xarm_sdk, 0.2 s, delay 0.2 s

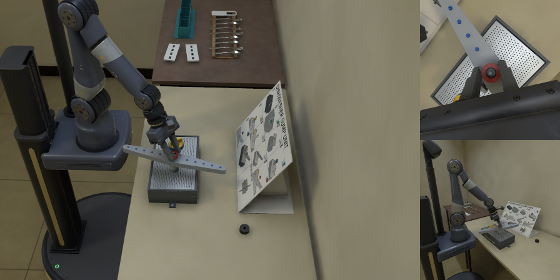R 364 -155 153, 37 -24 -90, -54 -84 0, 33. Base. Camera 482 -1328 1332, 0 73 -69, 100 1 2
arm.set_servo_cartesian([364.1, -154.9, 152.5, -179.7, -26.0, -33.1])
arm.set_gripper_position(253)
base.move(0.0, 0.0, 0.0)

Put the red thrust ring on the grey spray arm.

arm.set_servo_cartesian([363.3, -154.8, 147.6, -179.8, -25.7, -33.1])
arm.set_gripper_position(3)
base.move(0.0, 0.1, 0.0)
